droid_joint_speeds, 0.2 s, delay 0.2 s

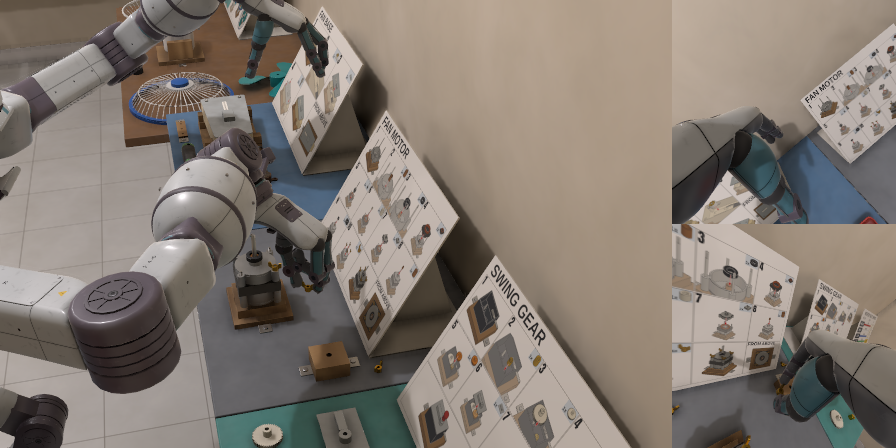R joints 134 34 -92 115 60 -106 111, 735 -70 122, 6 -3 -100, 82 -57 6, 10, tips 21 36 153, 24 77 155, 9 55 84. L joints 119 66 -47 108 75 -97 34, 709 397 321, 0 0 -100, -100 0 0, 119, tips 22 14 152, 30 -130 154, 6 -130 154. Torso joints 291. Camera 737 -1275 1004, 3 84 -54, 100 -5 -2

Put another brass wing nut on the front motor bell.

[0.49, -0.20, -0.32, 0.31, 0.54, 0.10, 0.64, 1.00, 0.008, 0.001, 0.000, 0.000, 0.000, 0.000, 0.000, 0.000, 0.000, 0.00, -0.01, 0.00, 0.00, 0.00, 0.00, 0.00, 0.00, 0.000, 0.000, 0.000, 0.000, 0.000, 0.000, 0.000, 0.000, 0.000, 0.000]
